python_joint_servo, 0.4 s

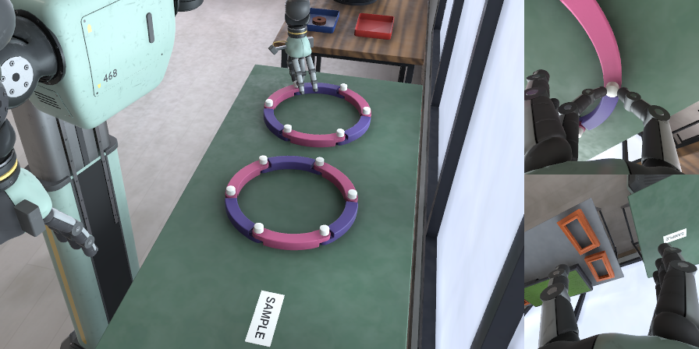R joints 1 136 4 110 -75 44 27, 398 -466 440, 0 0 -100, 0 100 0, 126, tips 0 -75 145, 23 74 147, 0 74 147, -23 74 147. L joints 81 117 -118 83 -53 13 20, 112 728 52, 6 -5 -100, -80 60 -8, 15, tips 0 18 144, 23 -90 138, 0 -15 146, -23 -88 140. Torso joints 814. Base. Camera 849 -692 934, -41 67 -62, 85 52 1
right.servo_j([0.012, 2.368, 0.066, 1.913, -1.310, 0.768, 0.471])
right.gripper.move(0.126)
right.move_thumb(0.000, -0.075, 0.145)
right.move_index(0.023, 0.074, 0.147)
right.move_middle(0.000, 0.074, 0.147)
right.move_ring(-0.023, 0.074, 0.147)
left.servo_j([1.416, 2.044, -2.052, 1.441, -0.933, 0.221, 0.356])
left.gripper.move(0.015)
left.move_thumb(0.000, 0.018, 0.144)
left.move_index(0.023, -0.090, 0.138)
left.move_middle(0.000, -0.015, 0.146)
left.move_ring(-0.023, -0.088, 0.140)
torso.move(0.814)
base.move(0.000, 0.000, 0.000)

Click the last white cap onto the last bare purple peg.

left.servo_j([1.415, 2.051, -2.048, 1.464, -0.933, 0.208, 0.367])
left.gripper.move(0.000)
left.move_thumb(0.000, 0.014, 0.143)
left.move_index(0.023, -0.089, 0.140)
left.move_middle(0.000, -0.009, 0.144)
